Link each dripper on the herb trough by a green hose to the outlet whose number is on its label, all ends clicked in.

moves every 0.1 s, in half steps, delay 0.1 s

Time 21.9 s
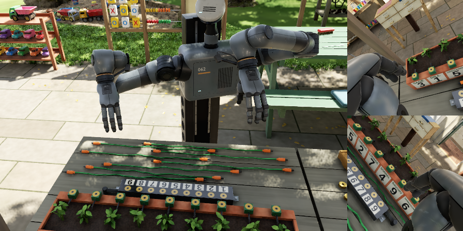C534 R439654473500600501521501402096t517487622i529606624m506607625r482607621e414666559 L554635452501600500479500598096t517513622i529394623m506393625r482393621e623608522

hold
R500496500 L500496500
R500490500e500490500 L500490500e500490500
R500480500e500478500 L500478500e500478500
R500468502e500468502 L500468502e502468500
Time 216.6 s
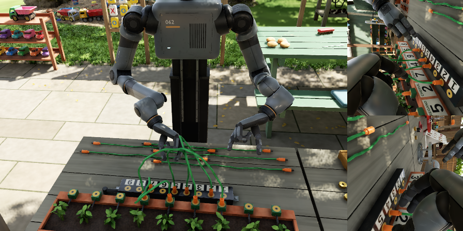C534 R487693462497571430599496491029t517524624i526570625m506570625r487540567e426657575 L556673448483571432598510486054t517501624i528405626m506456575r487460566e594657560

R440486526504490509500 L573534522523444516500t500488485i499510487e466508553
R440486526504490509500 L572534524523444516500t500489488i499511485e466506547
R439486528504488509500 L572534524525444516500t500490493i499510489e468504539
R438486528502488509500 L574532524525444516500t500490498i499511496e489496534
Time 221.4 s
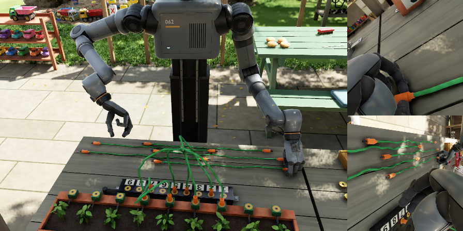C534 R436681486498576435595521522030t517524624i526570625m506570625r487540567e387612589 L607720464500600499496501600000t516466606i525444607m506456568r487460560e585659573

hold
L500496502
L500476502m500499498r500499499
L491454496
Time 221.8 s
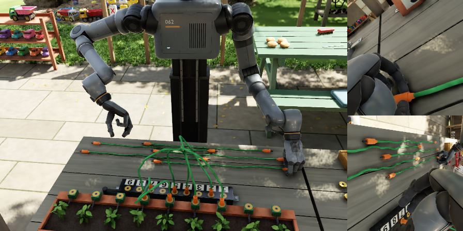C534 R436681486498576435595521522030t517524624i526570625m506570625r487540567e387612589 L606720464500600500496500600000t515466606i525444608m506456565r487459558e585659573

L478438488498502501500
L457428481497504505500
L437420472496506509500
L424416465493506511500
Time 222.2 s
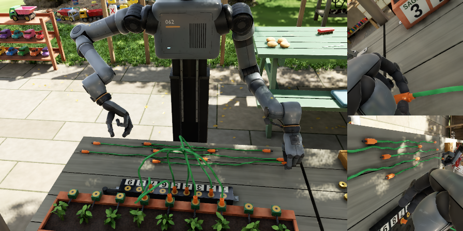C534 R436681486498576435595521522030t517524624i526570625m506570625r487540567e387612589 L602708462498600498497502600000t515466606i525444608m506455563r487458557e585659573

L419414461493508511500
L415412461493508511500
L415410461493508511500e500504457
L417412461493508511500e515500454
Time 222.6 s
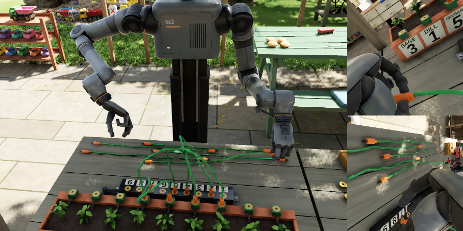C534 R436681486498576435595521522030t517524624i526570625m506570625r487540567e387612589 L584689454491599494502506600000t515466606i525444608m506455563r487458557e582661567

L417414461493508511500t505487494i499512492r500499499e507500446
L416412463493508513500e490502440
L415410469493508513500
L415408477493508511500
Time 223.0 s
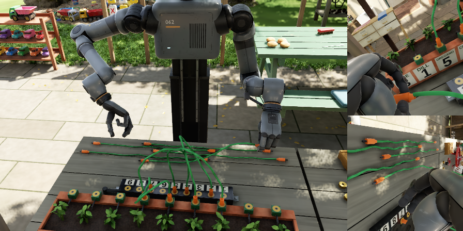C534 R436681486498576435595521522030t517524624i526570625m506570625r487540567e387612589 L566670445483598489507512599000t515466606i525444608m506455563r486457556e583661556

R500500500 L417402486493508511500
R508502502 L419400494493508513500
R518504502 L422400499493508513500e487488443
R529508501 L423400502493508511500e501482436
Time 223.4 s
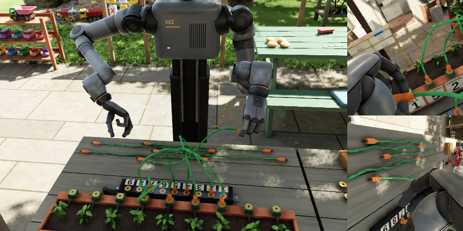C534 R436681486498576435595521522030t517524624i526570625m506570625r487540567e387613589 L548650442474595486512518598000t515466606i525444608m506455563r486457556e578660544

R539510501 L423400504493508511500e494478431
R547514501 L423402502493508513500
R550516504 L423404502495508513500
R550516504 L428410501493508511500t506487494i499513492e491466430
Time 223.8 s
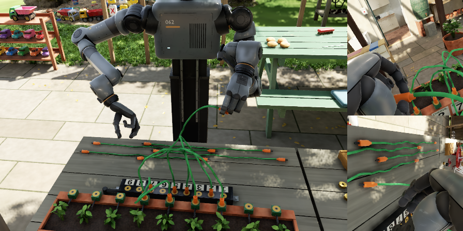C534 R444684486498576436595521522030t517524624i526570625m506570625r487540567e388617587 L531628442466592482515524596000t515466606i525444608m506455563r486457556e576656529

R550516504 L436418499493508511500e499464438
R551514502 L450434496493508511500
R549512502 L461448492493508511500
R536510503 L471464493496506509500
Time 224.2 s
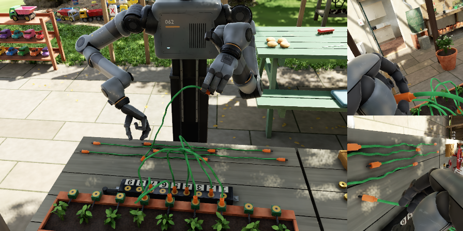C534 R455687487498576435595521522030t517524624i526570625m506570625r487540567e392625586 L517611442458589480519530594000t516466606i525444608m506455563r486457556e572649516

R524506502 L481476495496502507500
R514504501 L488486499
L496494501500502502500
hold
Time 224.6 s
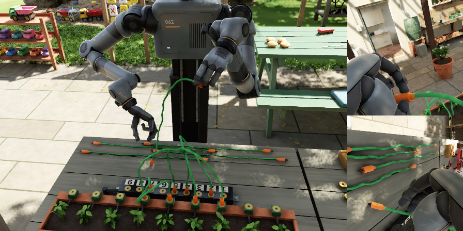C534 R461688487498576435595521522030t517524624i526570625m506570625r487540567e395630585 L512605441453586479520533592000t516466606i525444608m506455563r486457556e569647513

hold
hold
R500500500500502500500
L500500500
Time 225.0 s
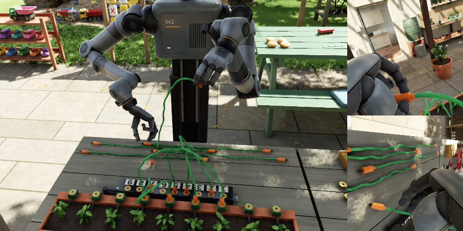C534 R461689487498576435595521522030t517524624i526570625m506570625r487540567e395630585 L512605441453586480521533592000t516466606i525444608m506455563r486457556e569647513

hold
hold
hold
hold
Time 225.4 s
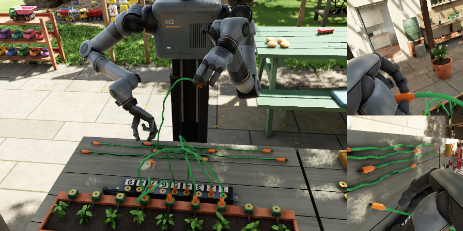C534 R461689487498576435595521521030t517524624i526570625m506570625r487540567e395630585 L512605441453586480521533592000t516466606i525444608m506455563r486457556e569647513

hold
hold
hold
R516518502502500500500
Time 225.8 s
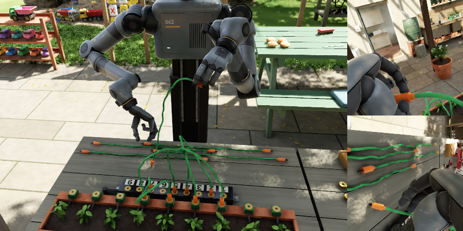C534 R461689487498576435595521521030t517524624i526570625m506570625r487540567e395630585 L512605441453586480521533592000t516466606i525444608m506455563r486457556e569647513

R530538503504500501500
R535548500506500501500
R532550496506498501500
R522550487506498501500
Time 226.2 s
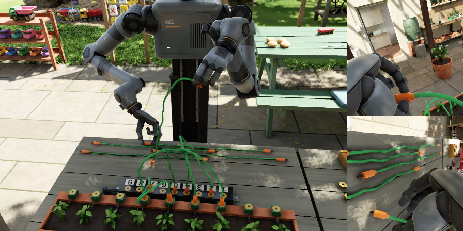C534 R466695488497578437595521522030t517524624i526570625m506570625r487540567e399636583 L512605441453586480521533592000t516466606i525444608m506455563r486457556e569647513

R512548478504500501500
R504540474e520524476
R500532475502500500500e515520479
R498522483
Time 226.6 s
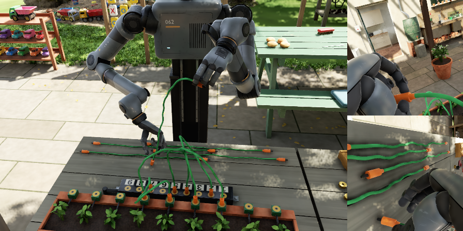C534 R469705484497580440595521523030t517524624i526570625m506570625r487540567e403642578 L512605441453586480520533592000t516466606i525444608m506455563r486457556e569647513

R500512490
hold
R500500500
R500500500
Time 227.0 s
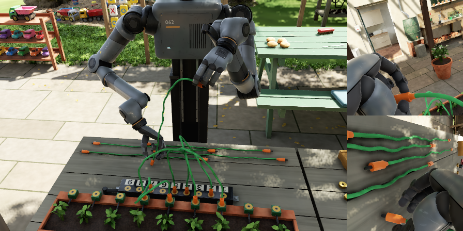C534 R469709481497580440595521523030t517524624i526570625m506570625r487540567e405644575 L512605441453586480520533592000t516466606i525444608m506455563r486457556e569647513

hold
R500502498 Lt506487494i499513491
R499506494
R501512488t500503500i500497500m500497500
R501512488501500502500t500505500i500495500m500495500
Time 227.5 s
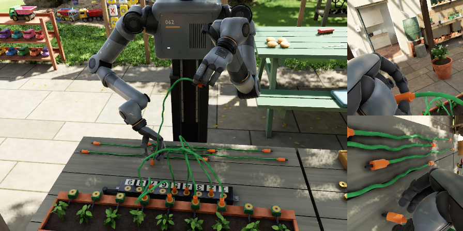C534 R469710480497580440595521523030t517524624i526570625m506570625r487540567e405644574 L512605441453586480521533592000t517466606i525444608m506455563r486457556e569647513

R500508492t500505500m500495500
R499504496t500504500i500495500m500495500
Rt500504500i500495500m500495500
Rt500504500i500495500m500495500
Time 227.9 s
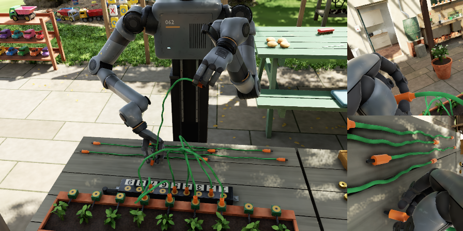C534 R469711479496581441595522524018t517529624i525564625m506564625r487540567e406645572 L512605441453586480521533592000t517466606i525444608m506455563r486457556e569647513

Rt500504500i500495500m500494500
Rt500504500i500495500m500494500
Rt500499500m500494500
Rt500499500i500500499m500494500
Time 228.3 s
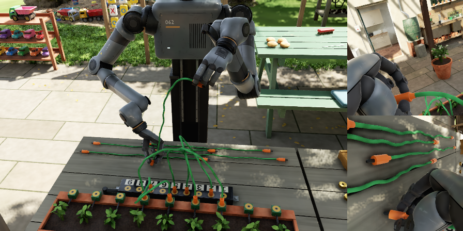C534 R469711479496581441595522524009t517533624i525560625m506557625r487540567e406645572 L512605441453586480521533592000t517466606i525444608m506455563r486457556e569647513

Rt501506499i500496499m500498499
Rt502517495i499492498m500496497r500500498
Rt502518495i499492498m500496497r500500497
Rt502518494i499490497m500492496
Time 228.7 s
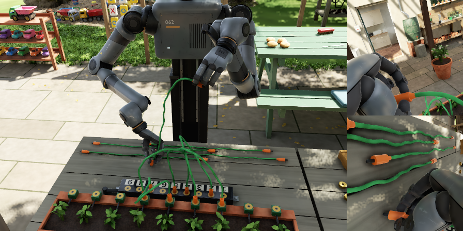C534 R469711479496581441595522524006t517534623i525558625m506555625r487540566e406645572 L512605441453586480521533592000t517466606i525444608m506455563r486457556e569647513

Rt502519494i499489496m500491496r500500497
Rr500500497
Ri499489496r500500497
Rt502519493r500500497
hold
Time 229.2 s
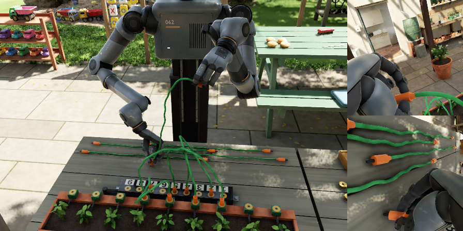C534 R469711479496581441595522524005t516535624i524558625m506555625r487540561e406645572 L512605441453586480521533592000t517466606i525444608m506455563r486457556e569647513

Ri499488496m500491495r500501497
hold
hold
R500480500494502501500r500501499 L515540506503498503500
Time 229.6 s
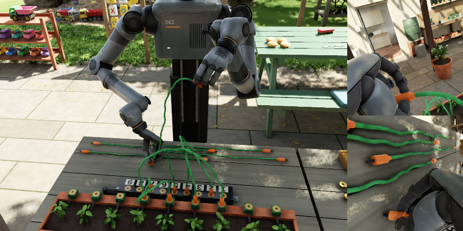C534 R469711479496581441595522524005t516535624i524558625m506555624r487541558e406645572 L512605441453586480521533592001t517466606i525444608m506455563r486457556e569647513

R500460498489504501500 L530582512507498504500
R500440492486506505500 L541606518509500506500
R500426482486506505500 L545610519511500507500
R499412471484506504500e500500498 L545616519511500507500
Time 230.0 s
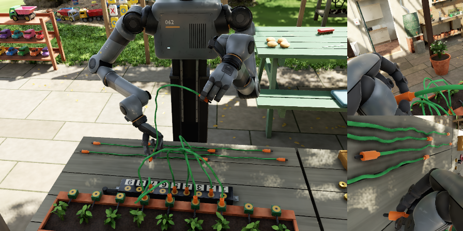C534 R469702477492576435595526519005t516535624i524558625m506555624r487542557e405644575 L518622444450585484519529594001t517467607i525444608m506455563r486457556e573655525

R495402460484508504500e501500486 L543616517511500507500
R495396453484508504500e498498473 L541618518511498507500
R499392452484506504500e499498461 L538618520511498507500
R507392454487506503500e504502451 L530618522511500507500
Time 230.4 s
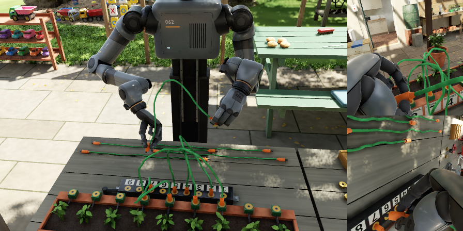C534 R468680468487568427595530511005t516535624i524558625m506555624r487542557e405644572 L527647448446583490517522596001t517467607i525444608m506455563r486457556e577661546

R515394454487506503500e508504442 L519616523511500507500e533498566
R524394454484508504500e515504432 L506618526511498505500e533494558
R532396454484508504500e521502423 L493618529511498505500e509496554
R536396455484506504500e527498416 L484618533511500507500e489500547
